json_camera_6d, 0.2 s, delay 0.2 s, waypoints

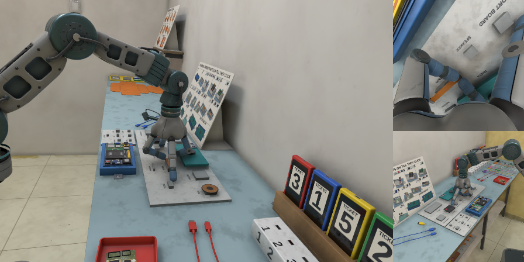R -96 102 878, -11 94 31, 96 2 27, 6, tips 0 -12 128, 123 0 139, 0 13 127, -122 0 140. Camera 389, 11 -94 -31
{"arm": {"position": [-0.096, 0.102, 0.878], "rotation": [-0.248, -0.332, 0.910, 0.963, 0.019, 0.270], "gripper": 0.006, "thumb": [0.000, -0.012, 0.128], "index": [0.123, 0.000, 0.139], "middle": [0.000, 0.013, 0.127], "ring": [-0.122, 0.000, 0.140]}}

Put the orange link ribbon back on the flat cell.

{"arm": {"position": [-0.096, 0.101, 0.878], "rotation": [-0.248, -0.333, 0.910, 0.963, 0.019, 0.270], "gripper": 0.004, "thumb": [0.000, -0.011, 0.127], "index": [0.123, 0.000, 0.139], "middle": [0.000, 0.012, 0.127], "ring": [-0.122, 0.000, 0.140]}}
